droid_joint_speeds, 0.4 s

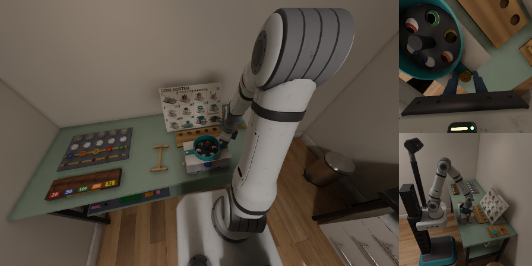R joints 10 14 137 0 29 116, 399 -61 142, 0 0 -100, 81 -59 0, 35. Torso joints 522. Base. Camera -1 139 748, 63 -9 -77, -14 -99 0

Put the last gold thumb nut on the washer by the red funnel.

[0.00, -0.04, -0.01, 0.00, 0.05, -0.04, 0.63, 0.000, 0.000, 0.000, 0.000]
